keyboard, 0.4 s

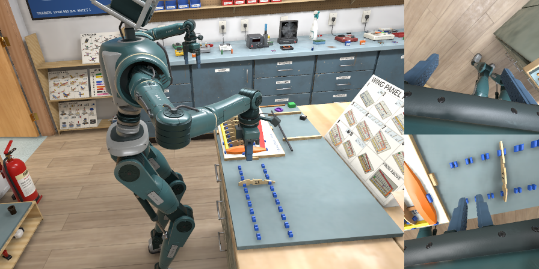R 126 550 811, 0 100 -1, 5 -1 -100, 17. L -83 444 1608, 0 100 1, 59 1 -81, 110. Base. Camera 637, -3 49 87, 100 6 0

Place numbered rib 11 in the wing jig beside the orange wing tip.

R> a1 f10 s60 i1
